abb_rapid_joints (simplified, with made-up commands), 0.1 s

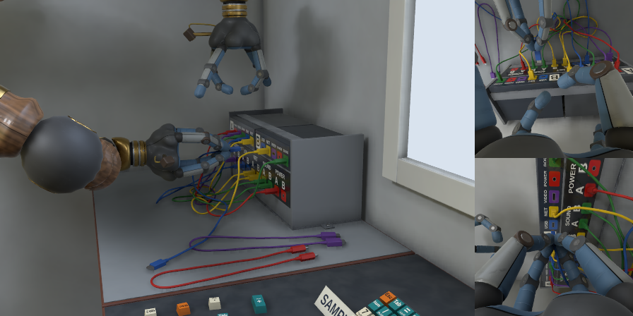R joints -5 56 -104 95 -34 -89 -37, 630 325 952, 95 31 -5, -24 64 -73, 3, tips 0 -10 178, 9 1 180, 0 12 178, -11 -1 178. L joints -37 104 96 104 -103 -81 -97, 665 386 1079, 0 0 -100, -86 52 0, 24, tips 0 22 162, 146 0 157, 0 -21 163, -146 0 157. Torso joints 337. Base. Camera 728 -830 1209, -5 97 -23, 100 5 -3
T_ROB_R: MoveAbsJ [-4.6,56.0,-104.0,95.0,-33.6,-88.5,-37.3], v10, fine, tool0;
T_ROB_R: g_MoveTo 2.9;
T_ROB_R: Set_thumb [0.0,-10.4,177.9];
T_ROB_R: Set_index [8.8,1.5,180.5];
T_ROB_R: Set_middle [0.4,12.0,177.8];
T_ROB_R: Set_ring [-11.3,-0.5,178.0];
T_ROB_L: MoveAbsJ [-37.0,104.5,95.6,104.2,-102.7,-80.6,-96.6], v10, fine, tool0;
T_ROB_L: g_MoveTo 23.8;
T_ROB_L: Set_thumb [0.0,22.0,162.3];
T_ROB_L: Set_index [145.6,0.3,157.4];
T_ROB_L: Set_middle [-0.4,-21.5,162.5];
T_ROB_L: Set_ring [-146.1,0.2,157.3];
Set_torso [336.8];
Set_base [0.0,0.0,0.0];

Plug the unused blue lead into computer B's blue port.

T_ROB_R: MoveAbsJ [-4.9,56.3,-103.2,92.8,-33.0,-86.0,-36.7], v150, fine, tool0;
T_ROB_R: g_MoveTo 0.0;
T_ROB_R: Set_thumb [0.0,-2.5,173.5];
T_ROB_R: Set_index [-10.1,-0.2,168.4];
T_ROB_R: Set_middle [-0.4,-1.8,170.0];
T_ROB_R: Set_ring [3.1,0.0,169.9];
T_ROB_L: MoveAbsJ [-36.9,104.5,95.6,104.1,-102.7,-80.5,-96.6], v10, fine, tool0;
T_ROB_L: g_MoveTo 24.0;
T_ROB_L: Set_thumb [0.0,21.6,162.2];
T_ROB_L: Set_index [145.7,0.3,157.4];
T_ROB_L: Set_middle [-0.3,-21.3,162.8];
T_ROB_L: Set_ring [-146.2,0.2,157.6];
